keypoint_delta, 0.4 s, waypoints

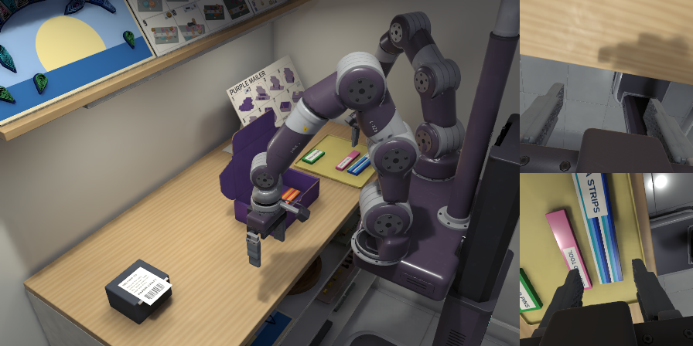R 342 868 1433, 0 100 0, 77 0 -64, 58. L -4 787 837, -1 100 0, 57 0 82, 94. Base. Camera 962, -2 56 83, 100 3 0

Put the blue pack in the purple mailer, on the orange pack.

R519552521503501497494501505 L499499500 B500500500
